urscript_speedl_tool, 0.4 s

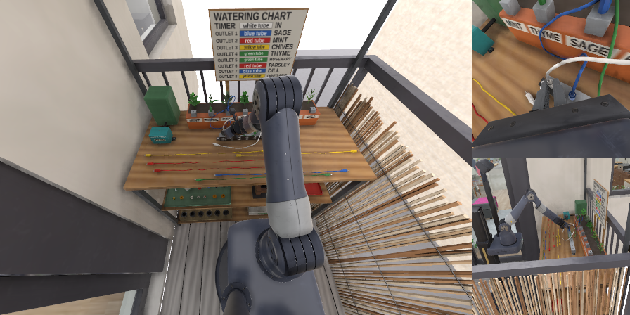R -66 639 636, -52 70 49, 69 0 72, 11. Base. Camera 697, 0 81 58, 100 0 0

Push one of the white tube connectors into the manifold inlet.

speedl(in_tool([0.015, 0.001, -0.014, 0.00, 0.00, 0.00]), a=5)
rq_move(255)
set_base([0.000, 0.000, 0.000])
